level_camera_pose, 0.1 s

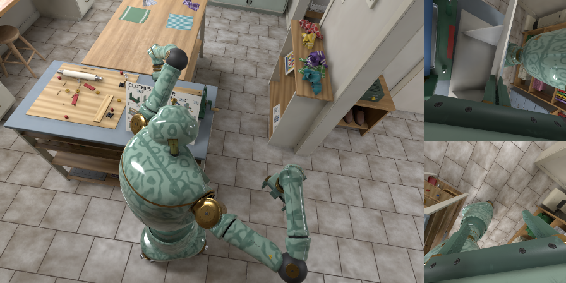R 345 946 345, 1 100 0, 61 0 -79, 110. L -180 974 926, 17 83 -53, -16 -50 -85, 3. Base. Camera 1219, 7 84 54, 100 -9 0
R586737336501600500561500421110 L455744482517583447484450415003 B500500500

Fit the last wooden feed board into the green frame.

L455743482517584448484450415000
